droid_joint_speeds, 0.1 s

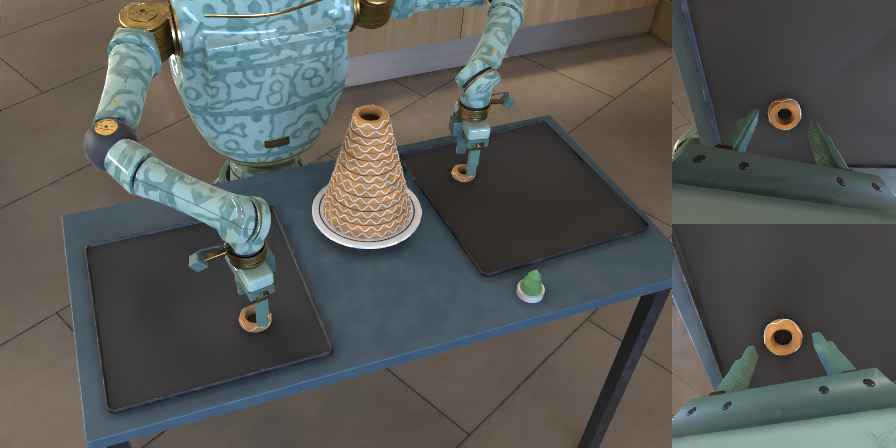R joints 94 26 -89 70 -128 101 93, 615 -173 50, 0 0 -100, -99 -17 0, 77. L joints 77 90 -82 132 105 -92 -29, 351 386 50, 0 1 -100, 99 -17 0, 68. Torso joints 224. Base. Camera 1516 -326 1084, -69 24 -68, 32 95 0

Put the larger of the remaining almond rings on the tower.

[-0.09, -0.07, 0.00, -0.13, -0.01, -0.10, -0.01, 0.30, 0.00, -0.01, 0.00, -0.01, 0.00, -0.01, 0.00, 0.38, 0.000, 0.000, 0.000, 0.00]
